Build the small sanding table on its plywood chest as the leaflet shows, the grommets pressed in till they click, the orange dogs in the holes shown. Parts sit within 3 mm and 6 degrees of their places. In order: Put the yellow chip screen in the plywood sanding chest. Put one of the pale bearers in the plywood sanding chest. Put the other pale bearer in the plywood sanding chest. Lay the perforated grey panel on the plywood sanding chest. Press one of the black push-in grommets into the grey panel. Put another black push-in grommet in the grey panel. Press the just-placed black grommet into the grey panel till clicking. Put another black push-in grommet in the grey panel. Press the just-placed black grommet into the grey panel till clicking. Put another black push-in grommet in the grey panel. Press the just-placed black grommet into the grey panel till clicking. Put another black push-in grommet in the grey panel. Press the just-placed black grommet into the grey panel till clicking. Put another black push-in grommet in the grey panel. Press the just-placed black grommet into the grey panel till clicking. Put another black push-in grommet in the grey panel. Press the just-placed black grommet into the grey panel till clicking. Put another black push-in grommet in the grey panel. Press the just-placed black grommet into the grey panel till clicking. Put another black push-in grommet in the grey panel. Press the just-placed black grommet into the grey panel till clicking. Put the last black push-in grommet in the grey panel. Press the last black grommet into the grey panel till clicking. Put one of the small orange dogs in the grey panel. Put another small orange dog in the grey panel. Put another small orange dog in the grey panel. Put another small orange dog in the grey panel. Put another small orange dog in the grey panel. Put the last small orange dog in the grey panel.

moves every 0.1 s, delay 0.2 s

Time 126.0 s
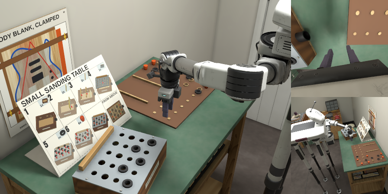C534 R525699523500600500540500592043e561615446

R528507546
R528507545
R527507545
R527507546
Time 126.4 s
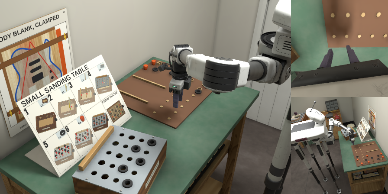C534 R539703545500600500540500592043e547616459

R528507546
R528507546
R528507545
R528506545
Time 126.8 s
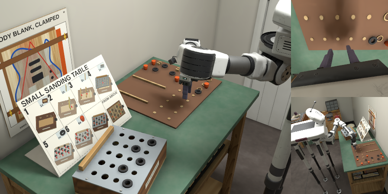C534 R549706562500600500540500592043e534617481

R526506543
R521506535
R515506525
R509505514
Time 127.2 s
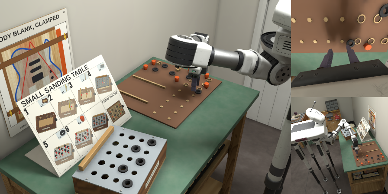C534 R561709582500600500540500592043e527620504

R503504505
R500502501
R500501500
hold
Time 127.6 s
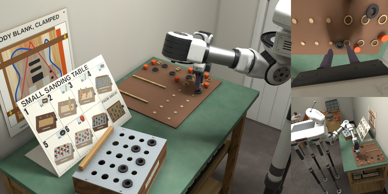C534 R563711586500600500540500592043e527622509

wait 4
R500504500
R500508500e498508501
R500514500
R500518500
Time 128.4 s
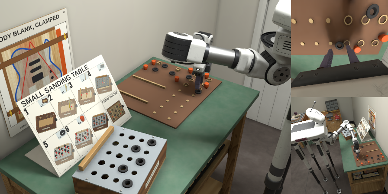C534 R563712586500600500540500592043e526623509

R500516500
R500511499
R500505500
hold
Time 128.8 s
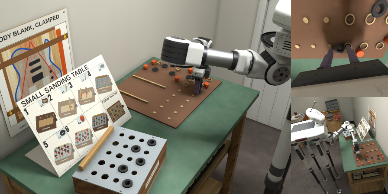C534 R563719586500600500540500592043e525627510

hold
R500500500500500500460
R500500500500500500460
R500500500500500500460
hold
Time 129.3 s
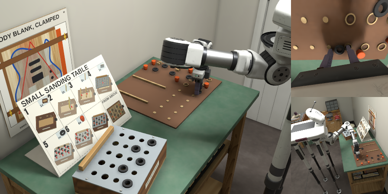C534 R563719586500600500540500592035e525627510

R500500500500500500490
R500500500500500500490
R500500500500500500490
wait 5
R499494499
R498487497
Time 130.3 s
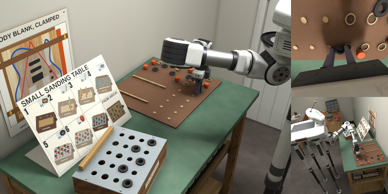C534 R563719586500600500540500592031e525627510

R493486488
R486488478
R478489466
R472489458
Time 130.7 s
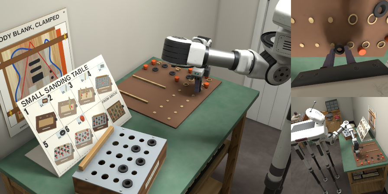C534 R559713579500600500540500592031e527623503

R470490454
R470490453
R470490453
R470490453
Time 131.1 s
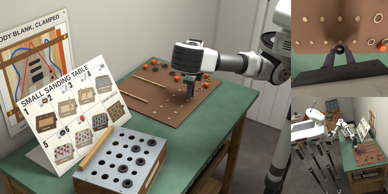C534 R548709562500600501540499592031e535618478

R471490454
R471490454
R470490454499500500500
R470490453
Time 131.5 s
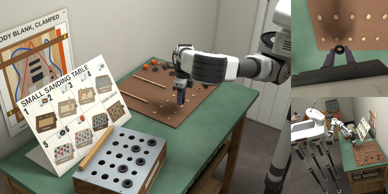C534 R534704540500600501540499592031e549615458

R470490453
R470490454e528502475
R470490454
R471490454
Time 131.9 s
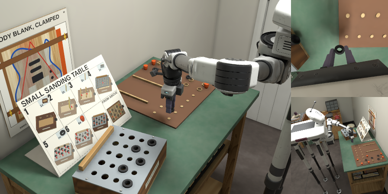C534 R523700522500600501540499592031e562614445

R471490454
R471490454
R470490454
R470490455500500500500
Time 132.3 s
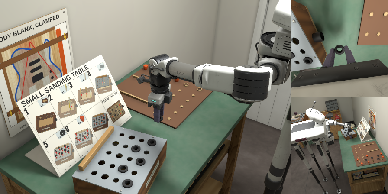C534 R510696502500600501540499592031e571615439

R470493454
R470497454
R470499453
R470500453
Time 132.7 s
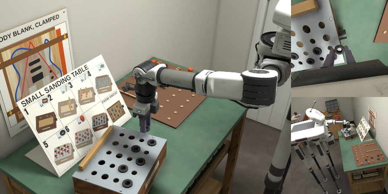C534 R495693480500600501540499592031e573617437

R470500453
R469500454
R469500454
R470500454
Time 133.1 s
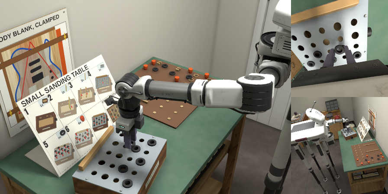C534 R484693462500600501540499592031e570622437

R471500456
R472501459
R478504468
R485506479500500500500
